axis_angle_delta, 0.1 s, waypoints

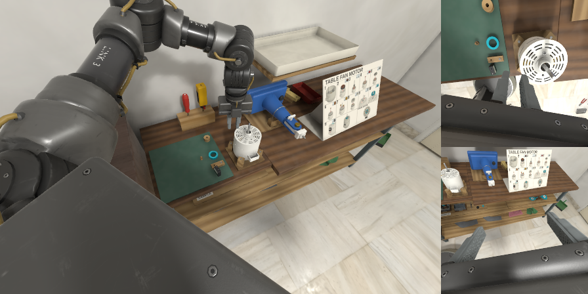R 449 -379 441, 72 42 -56, 66 -66 35, 110. L 555 267 223, 1 0 -100, 60 -80 0, 20. Base. Head 33 52. Camera 113 40 713, 52 34 -78, 54 -84 0

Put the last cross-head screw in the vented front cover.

right position: 0.1 0.0 0.0; rotation: -0.78 0.30 -0.54 0.1
left position: -5.3 1.5 -9.0; rotation: -0.01 0.02 -1.00 22.8
base: 0.0 0.0 0.0
head: -0.7 -0.1
